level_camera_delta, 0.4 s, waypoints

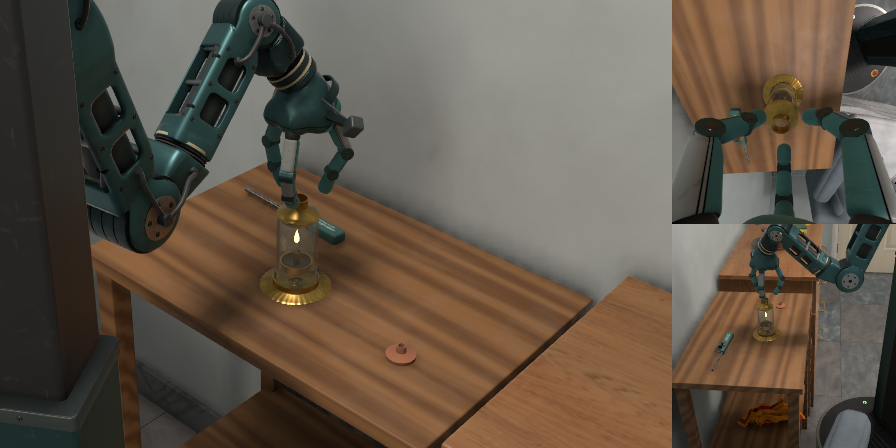R -18 645 1169, 0 100 1, -97 1 -26, 50, tips 0 -33 153, 29 17 153, -29 17 153. Base. Camera 812, 2 52 86, 100 -5 0

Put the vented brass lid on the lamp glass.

R530485424499500501499t500500500i500500500m501499500 B501500500
